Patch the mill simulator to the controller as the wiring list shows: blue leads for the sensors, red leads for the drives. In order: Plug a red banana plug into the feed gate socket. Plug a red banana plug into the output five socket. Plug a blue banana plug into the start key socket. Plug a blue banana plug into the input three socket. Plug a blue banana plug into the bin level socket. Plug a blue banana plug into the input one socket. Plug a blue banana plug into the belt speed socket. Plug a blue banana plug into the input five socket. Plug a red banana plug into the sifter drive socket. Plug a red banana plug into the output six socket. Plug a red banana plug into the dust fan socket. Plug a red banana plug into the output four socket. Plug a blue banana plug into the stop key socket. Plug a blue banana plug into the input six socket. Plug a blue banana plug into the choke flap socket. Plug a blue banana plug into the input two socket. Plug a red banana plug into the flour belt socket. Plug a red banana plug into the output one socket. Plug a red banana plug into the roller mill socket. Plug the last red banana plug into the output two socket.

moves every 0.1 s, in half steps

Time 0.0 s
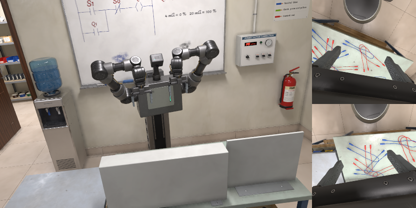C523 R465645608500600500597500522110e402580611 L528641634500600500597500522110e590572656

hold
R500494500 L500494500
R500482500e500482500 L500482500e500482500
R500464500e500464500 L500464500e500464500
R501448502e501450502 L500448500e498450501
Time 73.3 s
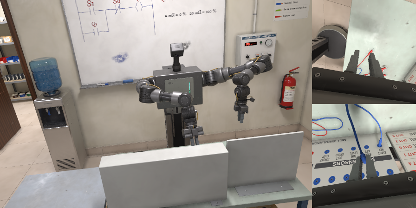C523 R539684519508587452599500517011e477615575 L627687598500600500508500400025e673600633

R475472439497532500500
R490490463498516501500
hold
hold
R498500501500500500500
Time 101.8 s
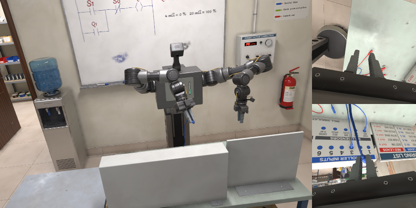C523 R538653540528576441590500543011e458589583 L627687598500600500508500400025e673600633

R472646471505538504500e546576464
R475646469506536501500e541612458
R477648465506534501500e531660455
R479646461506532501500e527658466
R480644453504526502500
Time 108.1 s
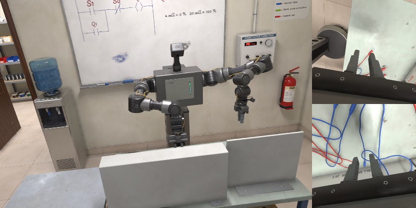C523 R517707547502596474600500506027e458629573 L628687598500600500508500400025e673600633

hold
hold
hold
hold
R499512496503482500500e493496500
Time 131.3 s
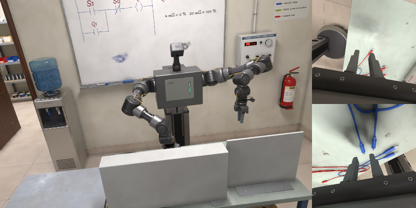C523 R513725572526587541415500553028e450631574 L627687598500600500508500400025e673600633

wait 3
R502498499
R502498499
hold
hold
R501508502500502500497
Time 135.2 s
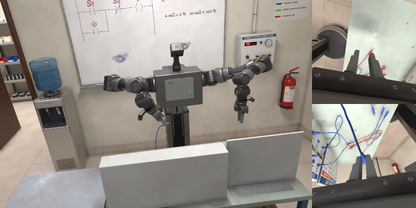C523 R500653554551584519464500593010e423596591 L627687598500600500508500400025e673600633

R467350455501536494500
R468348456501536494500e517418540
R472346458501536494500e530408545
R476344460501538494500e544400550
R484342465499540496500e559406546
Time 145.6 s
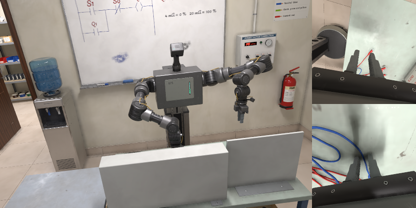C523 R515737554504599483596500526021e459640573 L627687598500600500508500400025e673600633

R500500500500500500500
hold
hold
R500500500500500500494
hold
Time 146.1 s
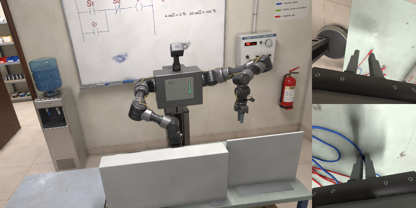C523 R515737554504599483596500526007e459640573 L627687598500600500508500400025e673600633

R500500500500500500497
hold
hold
hold
R498500501500500500497
hold
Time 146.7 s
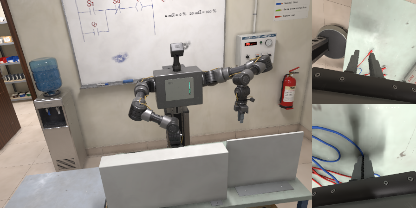C523 R515737554504599484596500526003e459640573 L627687598500600500508500400025e673600633

hold
R500500500
hold
R498494504500498500500
R495486506500496500500
R487472509500494500500
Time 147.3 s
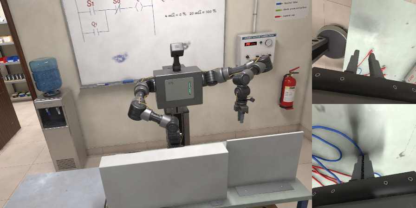C523 R515735555505599484596500528003e458639573 L627687598500600500508500400025e673600633

R481462514500492500500
R473458520500488500500e464460502
R464464529500482500500
R454474536500478500500
R446482542500474500500
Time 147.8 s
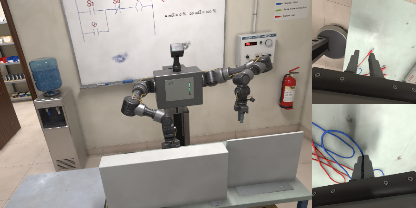C523 R506727561507598484591500541003e449631574 L628687598500600500508500400025e673600634

R441490545500472500500
R440494546500470500500
R441498545503472500500
R446504544503474500500
R456516535500478500500
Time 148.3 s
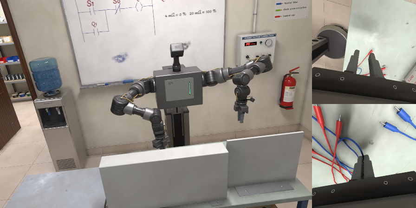C523 R492726572511599486579500561003e432630579 L627687598500600500508500400025e673600634

R467528526500484500500
R479536515500490500500e481520509
R488538511501494502500e491520501
R492532506500496500500
R495522504500498500521
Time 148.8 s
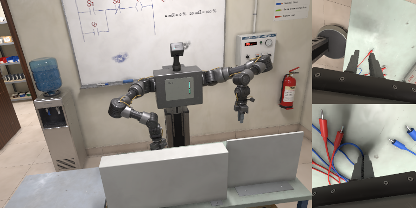C523 R488734575512599487574500567003e427636582 L627687598500600500508500400025e673600633

R497510502
hold
hold
R500498500
R500490500
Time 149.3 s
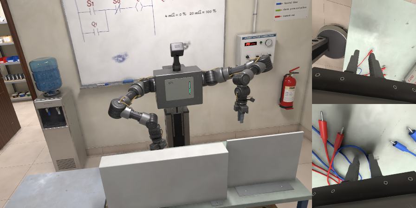C523 R488735575511599487574500567024e426637582 L627687598500600500508500400025e673600633

R500478500
R500462500
R500450500
R500452500
R500466500
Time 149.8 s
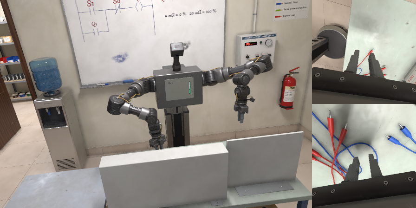C523 R488725575512598487574500567024e425630582 L627687598500600500508500400025e673600633

R498482501
hold
hold
hold
hold
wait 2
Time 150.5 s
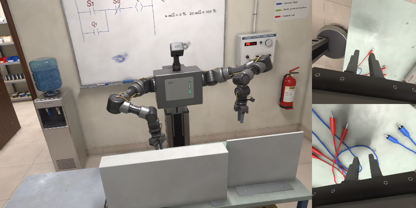C523 R488724575511599487574500567024e425629582 L627687598500600500508500400025e673600633

R515478487494506495504
R536458471487514489500
R570460444474526482500e535486484
R596484425466536478500e566512472
R610510413466540478500e592530463
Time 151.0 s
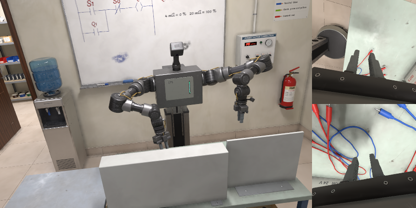C523 R499717566518594471584501555028e431627580 L627687598500600500508500400025e673599633

R605526413473538483500
R582534433483526490500
R559538455492514496500
R528526477
R509512491497502500500
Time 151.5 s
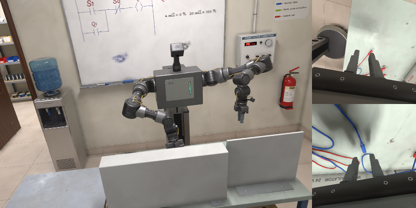C523 R518725551518588456593500538028e450636574 L628687598500600500508500400025e673600633

hold
hold
R500500500
R502504499500500500497
R502512496
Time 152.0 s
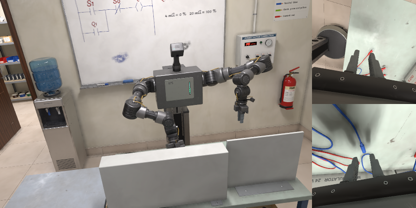C523 R518725551518587455593500537028e450636574 L627687598500600500508500400025e673600633

R502524493500498500500
R504536492
R504540492500498500500
R504536495
R500526497e501516502
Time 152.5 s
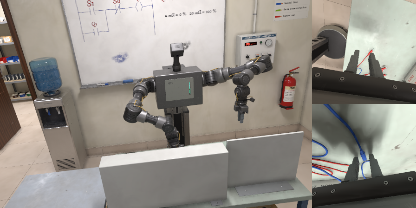C523 R519734549518587455592500538025e451643575 L627687598500600500508500400025e673600633

R500518500e500508500
hold
R500504500
hold
R500500500500500500475
hold
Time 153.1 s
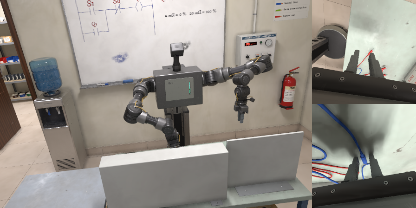C523 R519736549518587455592500538025e451644575 L627687598500600500508500400025e673600633

hold
hold
hold
hold
hold
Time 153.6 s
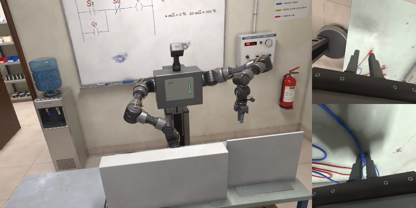C523 R519736549518587455592500538010e451644575 L627687598500600500508500400025e673600633

hold
R494498512
R489498525
R486496535
R484488536
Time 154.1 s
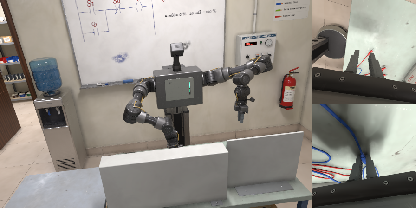C523 R517735553518587455592500538010e449644575 L627687598500600500508500400025e673600633

R484462526
R485430511e489440495
R483398487500508500500e492414493
R481382464497516500500e497400500
R491384427497522500500e506410501
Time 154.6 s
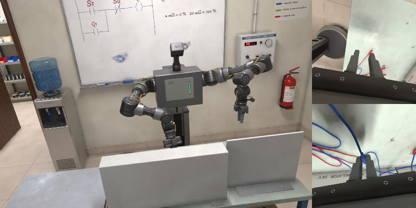C523 R513717554517587453594500534010e447630575 L627687598500600500508500400025e673600633

R503396396498522501500e518422501
R512400377500524500500e528432502
R510404379500524500500e538440502
R501396390500524500500e534442505
R491398403500522500500e532446506
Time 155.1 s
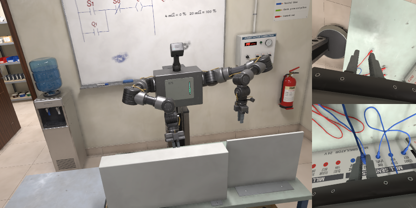C523 R514692527507587451599500515010e453613575 L627687598500600500508500400025e673600633

R489426414500516500500e532466504
R493460423498510501500e534486500
R496488451
R499498478
hold
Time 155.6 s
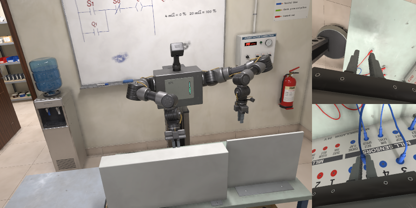C523 R513682512503587451600500507010e459609576 L628687598500600500508500400025e673600633

hold
R498498501
hold
hold
hold
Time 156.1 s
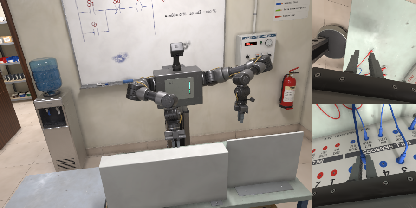C523 R513682512503587450600500507010e459609576 L627687598500600500508500400025e673600633

hold
hold
hold
hold
hold
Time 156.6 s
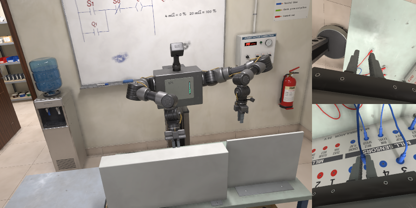C523 R513682512503587450600500507010e459609576 L627687598500600500508500400025e673600633

hold
hold
hold
hold
hold
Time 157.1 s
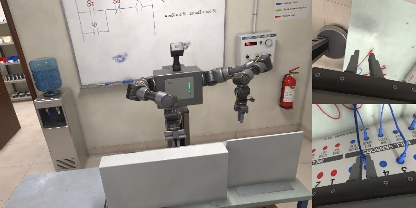C523 R512682512503587450600500507010e459609576 L627687598500600500508500400025e673600633

hold
hold
R500500500
R500500497502500499500
R501502492
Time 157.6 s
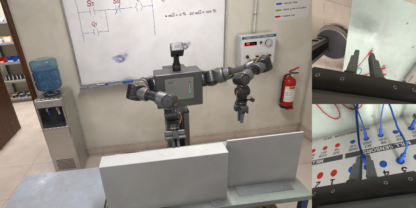C523 R513682512503587450600500507010e459609576 L627687598500600500508500400025e673600633

R502502489
R501502487
R501500487
R502500489
R500500490
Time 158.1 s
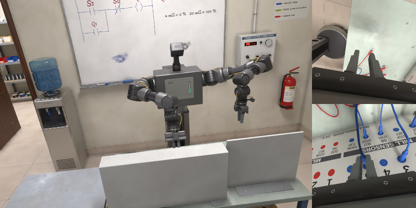C523 R513683508503587451600500507010e461610575 L627687598500600500508500400025e673600633

R500500490
R501498487
R501498487
R501500487
R501500487
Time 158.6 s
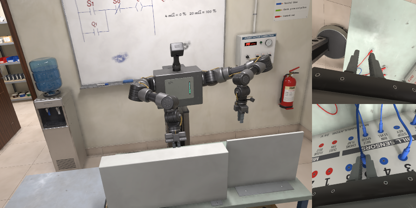C523 R513683506503587451600500507010e463610575 L627687598500600500508500400025e673600633

R501500484
R501500482
R501500482
R501500477
R502500476
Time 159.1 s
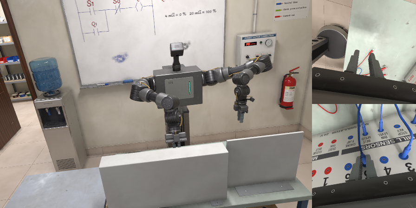C523 R513682505503588452600500507010e465611575 L627687599500600500508500400025e673600633

R501500474
hold
hold
hold
hold
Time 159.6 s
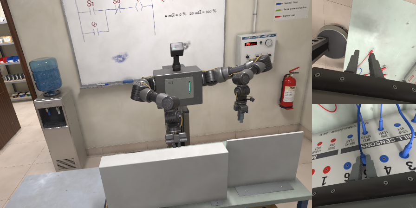C523 R513682504503588453600500507010e466611575 L627687599500600500508500400025e673600633

hold
hold
hold
R501502494
R501502502
R501502504
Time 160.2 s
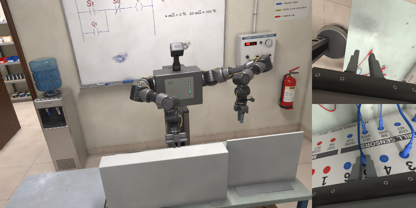C523 R513682504503587451600500507010e465611575 L627687598500600500508500400025e673600633

hold
hold
R500500503500500500514
hold
hold
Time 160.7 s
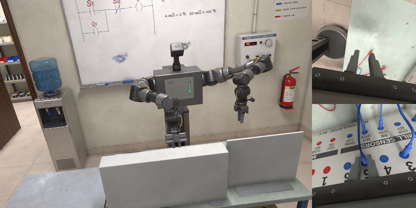C523 R513682504503587450600500507023e464611575 L627687598500600500508500400025e673600633

R500500503
R501496504502496499504
R500478517500482500500
R494456532500462500500e441460514
R478438551497440500500
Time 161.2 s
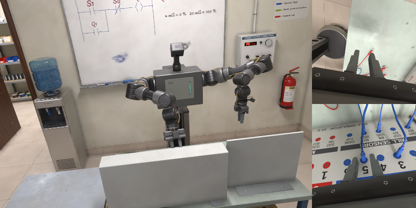C523 R513677508511587452597500523028e458608576 L628687598500600500508500400025e673600633

R460440564496424498500
R447468576495414496500
R442506584496410495500
R446532586496408495500
R452540587498408494500e396534544
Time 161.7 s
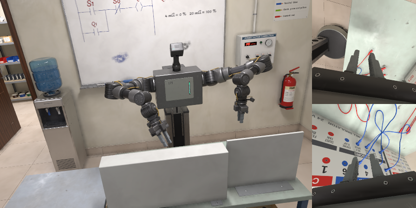C523 R500675527544584469557501582028e424607586 L627687598500600500508500400025e673600633

R455542587499408496500e421530538
R456544589499408496500e447520529
R457544591500408497500
R454546590502408499500
R454550590501408502500
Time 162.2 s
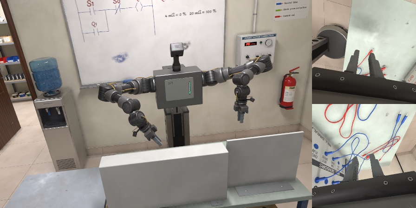C523 R490685549555583508484501599028e412612592 L627687598500600500508500400025e673600633

R455556585501408502500
R457564581501408504500e547484473
R455574575498408507500e555492467
R458582568495408506500e559516462
R459590562495410506500e558540460
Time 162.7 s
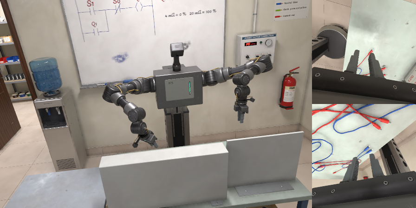C523 R479703567531586541420501559028e422611586 L627687598500600500508500400025e673600633

R460598554496412505500e562552460
R461600545495416504500e554556466
R470590537496428501500
R477574529496442501500
R486544515498466501500e525524487
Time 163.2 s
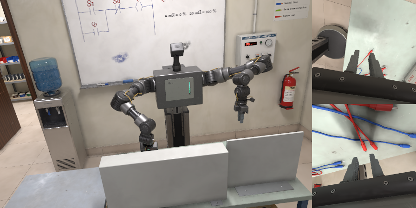C523 R472724577502587548400500503028e434623579 L627687598500600500508500400025e673600633

R495518506e508514494
Re499504498
hold
hold
R501508502500500500493
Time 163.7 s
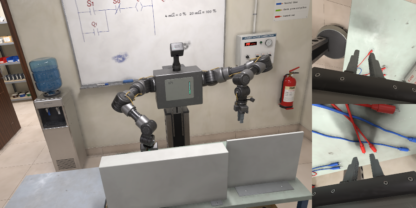C523 R471725577500588548400500501028e436625578 L627687598500600500508500400025e673600633

R502518506
R503530510497498500500
R504538512496498501500e494536502
R503540510e496540501
R500534507e497538500
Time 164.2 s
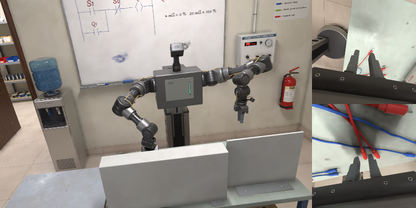C523 R472733579499588547400500499021e435632578 L627687598500600500508500400025e673600633

R500522503
R498514501
R500506500
hold
hold
R500500500499500498479
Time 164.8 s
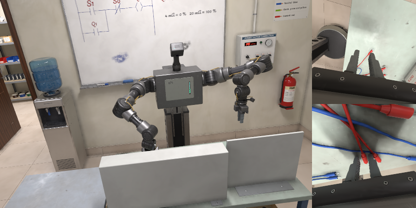C523 R472736579499588547400500500021e435635578 L627687598500600500508500400025e673600633

hold
hold
hold
hold
hold
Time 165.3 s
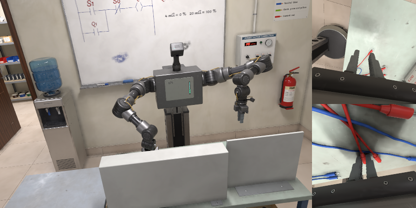C523 R472736579500589546400500500011e435635578 L627687598500600500508500400025e673600633

hold
R504454499501522502500
R512408496503546500500
R520366490504570499500
R526352488508580497500
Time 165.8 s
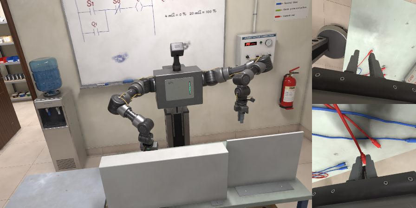C523 R474721578512588546403500526011e425628582 L627687598500600500508500400025e673600633

R531342482511588495500e410442556
R536340478513592491500
R541338475513594488500
R540338471511594485500
R541338468510596483500
